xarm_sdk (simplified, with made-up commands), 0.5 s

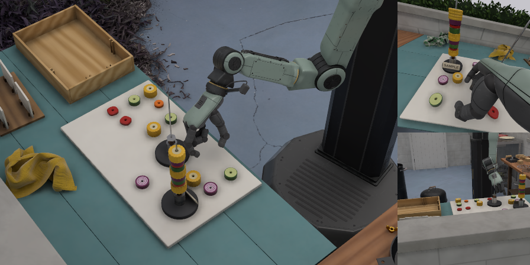R 576 -168 823, 17 39 -91, 92 -40 0, 39, tips 20 16 139, 20 96 141, 8 52 90, -14 49 80. Camera 1543 618 2275, -51 -43 -74, -64 77 -1
arm.set_servo_cartesian([576.4, -167.6, 823.2, -179.9, -25.2, 66.7])
arm.set_gripper_position(287)
arm.move_thumb(19.5, 16.1, 139.4)
arm.move_index(19.8, 95.9, 140.8)
arm.move_middle(7.9, 52.4, 89.6)
arm.move_ring(-13.7, 48.7, 79.9)

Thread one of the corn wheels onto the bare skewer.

arm.set_servo_cartesian([624.1, -168.1, 823.7, -179.9, -24.9, 49.3])
arm.set_gripper_position(286)
arm.move_thumb(19.6, 16.1, 139.3)
arm.move_index(19.4, 95.8, 140.8)
arm.move_middle(7.9, 52.4, 89.7)
arm.move_ring(-13.7, 49.0, 79.4)
